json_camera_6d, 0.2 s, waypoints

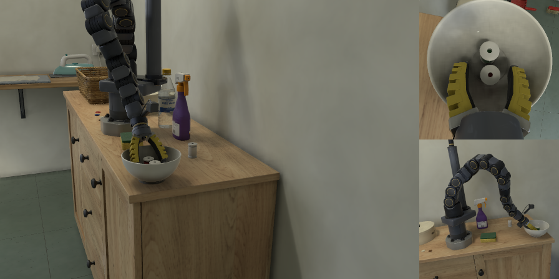R -156 49 1069, 31 89 -35, -87 11 -48, 53. Camera 412, 3 -96 -29
{"arm": {"position": [-0.156, 0.049, 1.069], "rotation": [0.388, -0.449, -0.805, -0.869, 0.112, -0.482], "gripper": 0.053}}

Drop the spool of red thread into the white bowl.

{"arm": {"position": [-0.158, 0.026, 1.065], "rotation": [0.388, -0.449, -0.805, -0.869, 0.112, -0.481], "gripper": 0.052}}
